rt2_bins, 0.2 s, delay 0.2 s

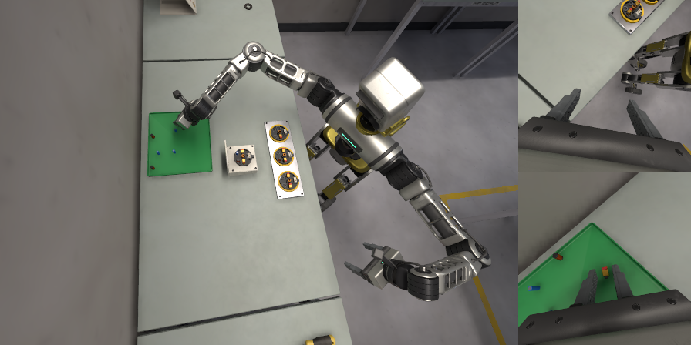R 540 -533 49, 29 -56 -78, -89 -45 -1, 28. L 379 306 177, 0 -42 -91, -100 -1 0, 84. Base. Camera 700 60 953, -29 -21 -93, -77 63 10

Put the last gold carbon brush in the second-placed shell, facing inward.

0 130 125 121 128 128 128 190 128 128 128 128 128 128 61 128 128 128
